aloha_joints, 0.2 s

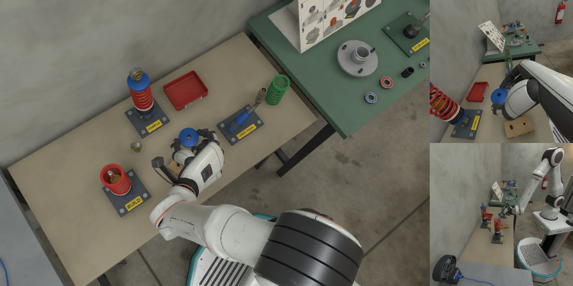R joints -5 21 137 114 -66 52, 521 -183 157, 63 -36 -68, -50 -87 0, 31, tips 22 31 176, 22 104 178, 9 64 89, -15 60 80, -31 59 73. Torso joints 531. Camera 343 91 1092, 11 -31 -94, -82 -56 9
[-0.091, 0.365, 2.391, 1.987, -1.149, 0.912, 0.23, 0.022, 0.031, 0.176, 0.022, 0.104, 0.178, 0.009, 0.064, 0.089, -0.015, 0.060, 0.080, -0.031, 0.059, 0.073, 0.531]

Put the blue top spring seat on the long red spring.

[-0.142, 0.230, 2.417, 2.029, -1.147, 0.777, 0.12, 0.024, 0.047, 0.173, 0.023, 0.087, 0.175, 0.009, 0.064, 0.089, -0.015, 0.061, 0.079, -0.031, 0.059, 0.072, 0.531]
